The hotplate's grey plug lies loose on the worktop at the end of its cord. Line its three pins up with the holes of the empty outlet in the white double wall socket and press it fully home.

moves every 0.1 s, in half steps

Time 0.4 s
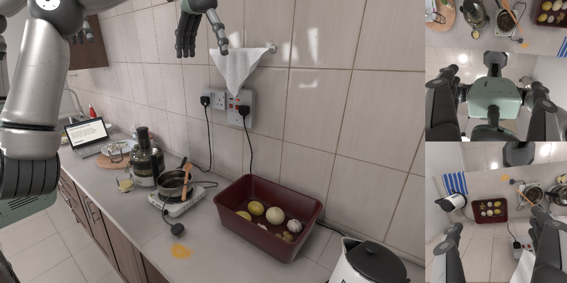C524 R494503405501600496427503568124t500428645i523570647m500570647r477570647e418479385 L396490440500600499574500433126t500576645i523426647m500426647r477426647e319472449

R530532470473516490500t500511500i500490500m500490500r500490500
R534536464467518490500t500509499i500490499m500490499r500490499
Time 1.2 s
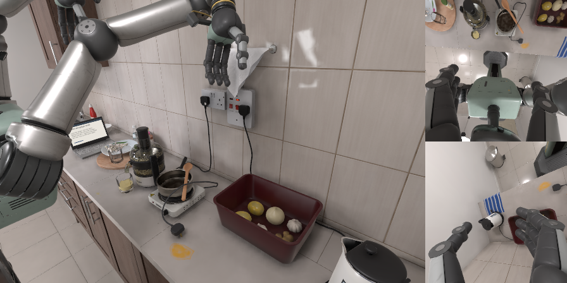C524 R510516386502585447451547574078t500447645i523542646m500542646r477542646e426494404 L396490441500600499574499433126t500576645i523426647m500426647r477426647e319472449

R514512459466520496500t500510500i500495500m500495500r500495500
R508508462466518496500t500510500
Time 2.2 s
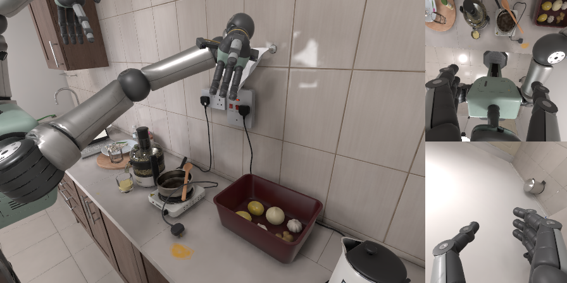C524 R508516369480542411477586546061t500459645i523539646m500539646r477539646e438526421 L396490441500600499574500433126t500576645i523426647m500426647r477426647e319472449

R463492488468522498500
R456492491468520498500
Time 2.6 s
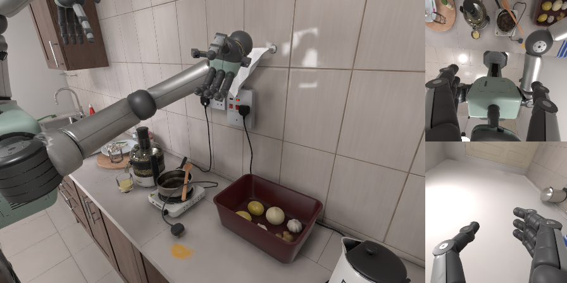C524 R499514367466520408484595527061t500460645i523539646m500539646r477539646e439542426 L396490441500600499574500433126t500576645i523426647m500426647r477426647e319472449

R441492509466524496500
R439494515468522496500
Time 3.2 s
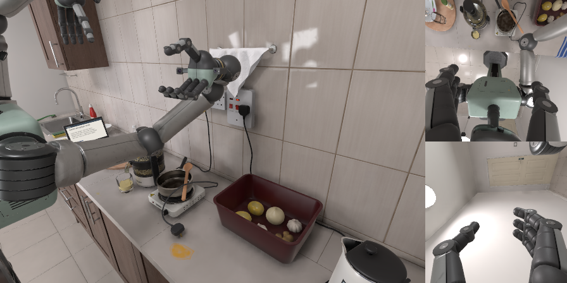C524 R477513374442489419493599492061t500460645i523539646m500539646r477539646e442574424 L396490441500600499574499433126t500576645i523426647m500426647r477426647e319472449

R430504536470526494500
R434508540470526492500
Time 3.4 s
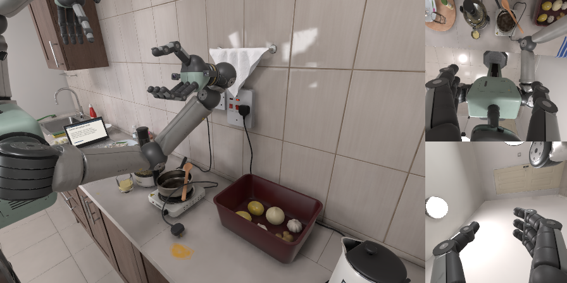C524 R471513378437484424493599484061t500460645i523539646m500539646r477539646e444586418 L396490441500600499574499433126t500576645i523426647m500426647r477426647e319472449

R433510544471526490500e536586424
R435514546473526490500
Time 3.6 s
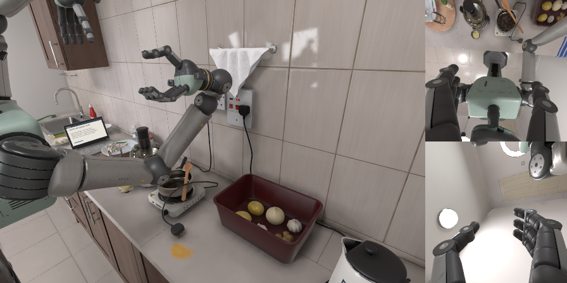C524 R464514383430478433495596474061t500460645i523539646m500539646r477539646e448595411 L396490441500600499574499433126t500576645i523426647m500426647r477426647e319472449

R435518550473526490500
R441520551473526488500
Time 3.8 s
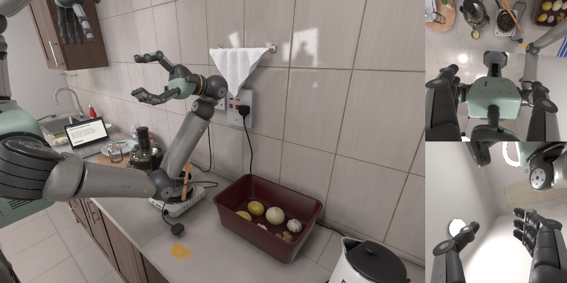C524 R457516389423474442496593464061t500460645i523539646m500539646r477539646e452603400 L396490441500600499574499433126t500576645i523426647m500426647r477426647e319472449

R445524553473528486500
R449528553473528486500
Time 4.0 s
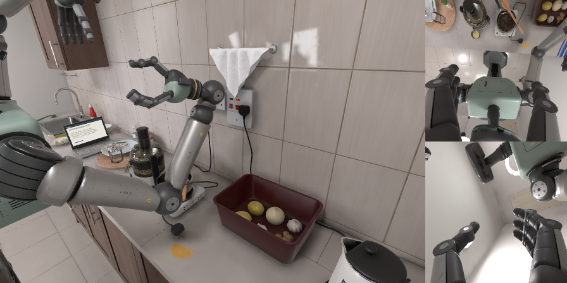C524 R449520397415472455496588453061t500460645i523539646m500539646r477539646e459606387 L396490441500600499574499433126t500576645i523426647m500426647r477426647e319472449

R451530553475526487500
R455534555475526485500
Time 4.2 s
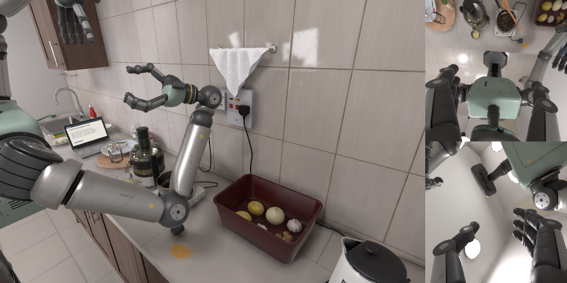C524 R444524403411472465496583445061t500460645i523539646m500539646r477539646e466605373 L397490440500600499574499433126t500576645i523426647m500426647r477426647e319472449

R459538554475528485500
R465540552475528485500
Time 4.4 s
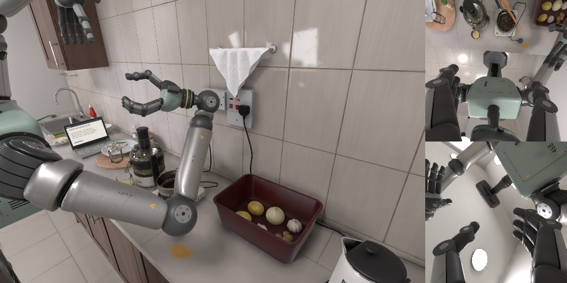C524 R441527408407474473495579439061t500460645i523539646m500539646r477539646e473599360 L397490441500600499574499433126t500576645i523426647m500426647r477426647e319472449

R471544548475528483500
R477548545473528482500
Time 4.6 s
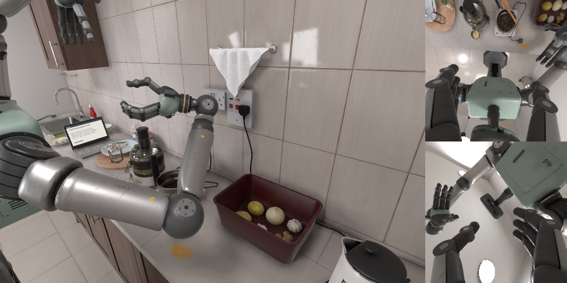C524 R437534415403478487493571430061t500460645i523539646m500539646r477539646e479588348 L397490441500600499574500433126t500576645i523426647m500426647r477426647e319472449

R484550539475528483500
R488554533475528481500
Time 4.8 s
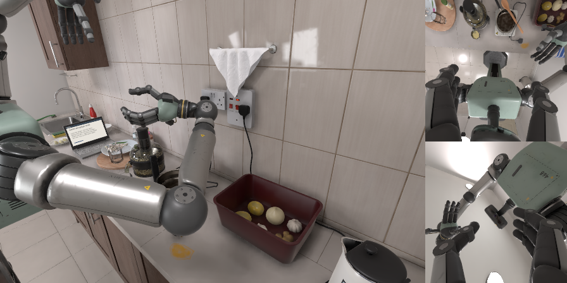C524 R436539418402482495491566426061t500460645i523539646m500539646r477539646e482576339 L397490440500600499574500433126t500576645i523426647m500426647r477426647e319472449

R492556530475528481500e502398426
R499556526475528483500e493418440
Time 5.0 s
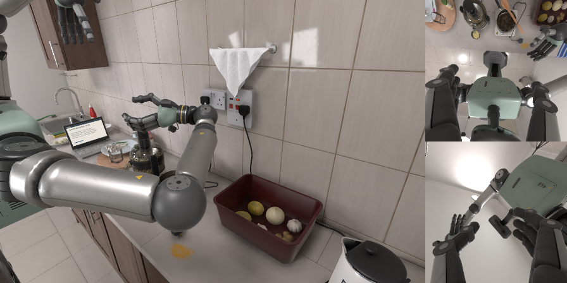C524 R435545421401488506488559421061t500460645i523539646m500539646r477539646e482565331 L396490441500600499574500433126t500576645i523426647m500426647r477426647e319472449

R501560522475528481500e491426449
R503560516477526479500
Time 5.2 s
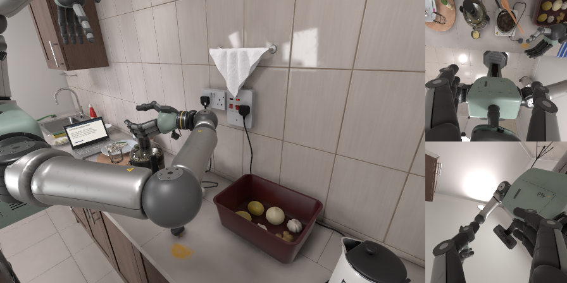C524 R435554425402497519482551416061t500460645i523539646m500539646r477539646e481557325 L396490440500600499574500433126t500576645i523426647m500426647r477426647e319472449

R505564512477524479500
R507564510475524477500
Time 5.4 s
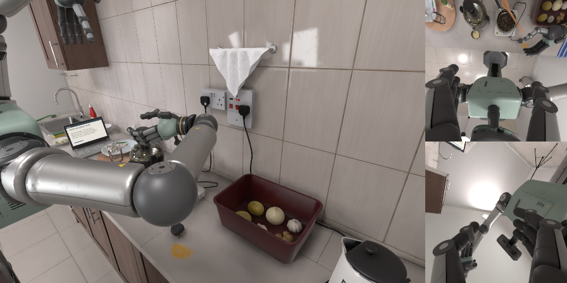C524 R436562426404506527478545413061t500460645i523539646m500539646r477539646e480553322 L396490440500600499574500433126t500576645i523426647m500426647r477426647e319472449

R506566506475524477500
R508566502475522475500
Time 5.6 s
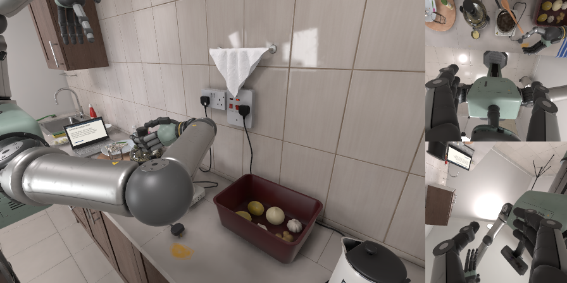C524 R437570427408517535474539412061t500460645i523539646m500539646r477539646e479550319 L396490441500600499574500433126t500576645i523426647m500426647r477426647e319472449

R508564498475522475500
R510562497477520475500
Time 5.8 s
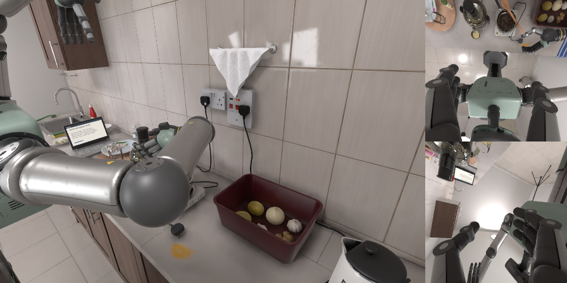C524 R439577427413528540470534411061t500460645i523539646m500539646r477539646e478548317 L396490441500600499574500433126t500576645i523426647m500426647r477426647e319472449

R510564495477520475500
R510564493475520475500
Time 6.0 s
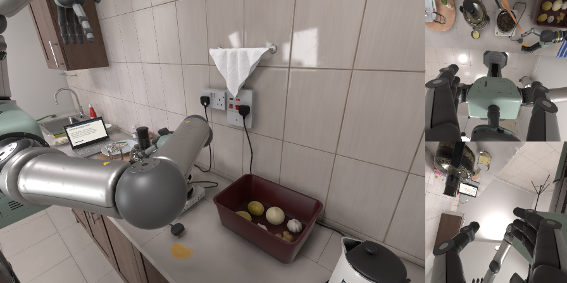C524 R441584426419539543466529410061t500460645i523539646m500539646r477539646e477547315 L396490441500600499574500433126t500576645i523426647m500426647r477426647e319472449

R513562491477518475500e496488494
R513562489478518473500e496486496
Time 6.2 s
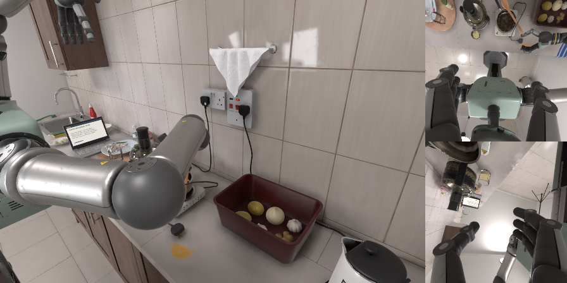C524 R442590425424548545464526411061t500460645i523539646m500539646r477539646e476546314 L396490441500600499574500433126t500576645i523426647m500426647r477426647e319472449

R513558489478520473500
R511558489477520475500
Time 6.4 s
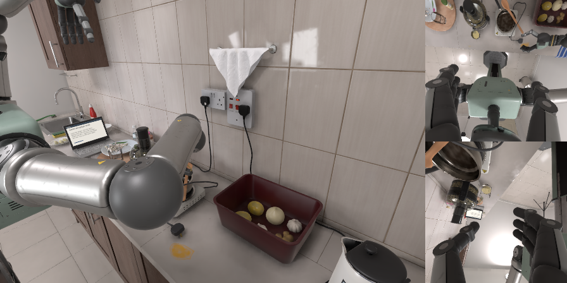C524 R444597424433559546459522411061t500460645i523539646m500539646r477539646e476546313 L396490441500600499574500433126t500576645i523426647m500426647r477426647e319473449

R511558487477518475500
R511556487477518475500
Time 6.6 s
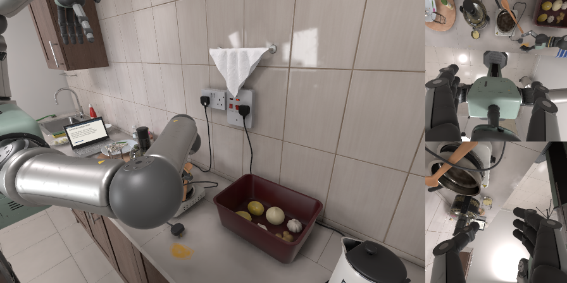C524 R446605422444570544454518413061t500460645i523539646m500539646r477539646e476546314 L396490440500600499574500433126t500576645i523426647m500426647r477426647e319473449

R511554487477520475500
R511552487478520473500
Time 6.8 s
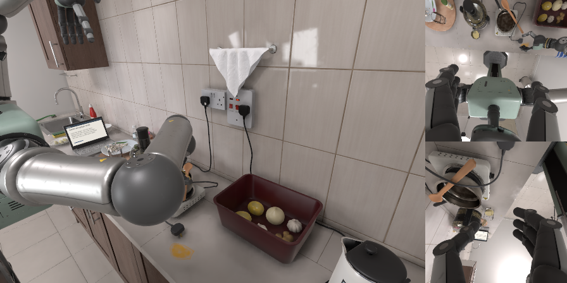C524 R448612421455579542449515415061t500460645i523539646m500539646r477539646e476545315 L397490441500600499574500433126t500576645i523426647m500426647r477426647e319473449

R509552486478520473500
R507550486478520473500
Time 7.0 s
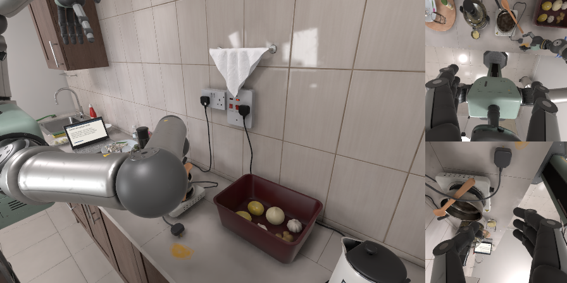C524 R450618419466586538444514418061t500460645i523539646m500539646r477539646e477544317 L396490441500600499574500433126t500576645i523426647m500426647r477426647e319473449

R507546486477518475500e514474539
R507544486479518475500e511470551
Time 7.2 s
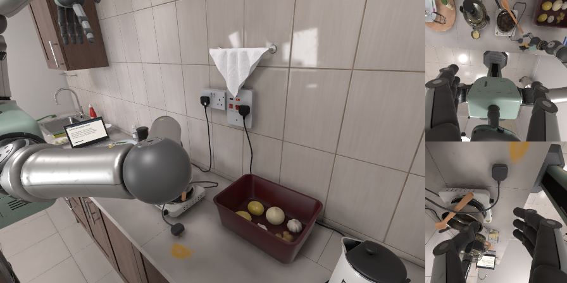C524 R451623418477592532440513421061t500460645i523539646m500539646r477539646e478542321 L396490441500600499574500433126t500576645i523426647m500426647r477426647e319472449

R507544488480520473500e515476559
R505544486480520473500e516490569
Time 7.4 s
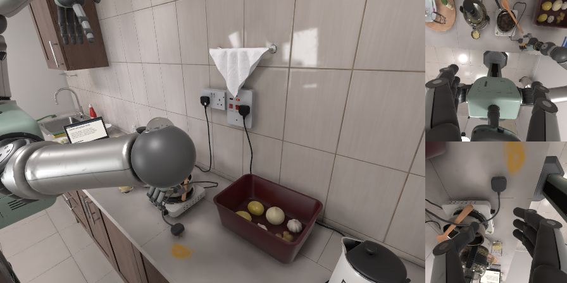C524 R452628416489596526435513425061t500460645i523539646m500539646r477539646e480539327 L396490441500600499574500433126t500576645i523426647m500426647r477426647e319472449

R503542486480520473500e515490581
R501540486482520471500
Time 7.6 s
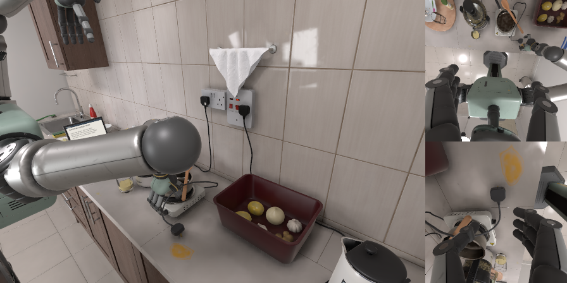C524 R453633415500598519431514429061t500460645i523539646m500539646r477539646e481538336 L397490441500600499574500433126t500576645i523426647m500426647r477426647e319472449

R501540486484518471500
R501534488485516475500
